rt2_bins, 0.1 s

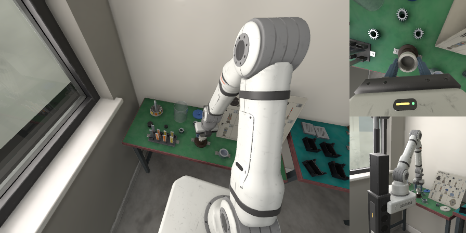R 433 145 836, 11 5 -99, 41 -91 0, 49. Base. Camera -6 172 1547, 58 18 -80, 30 -95 0

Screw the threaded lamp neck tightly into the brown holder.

0 128 128 128 128 128 106 164 128 128 128
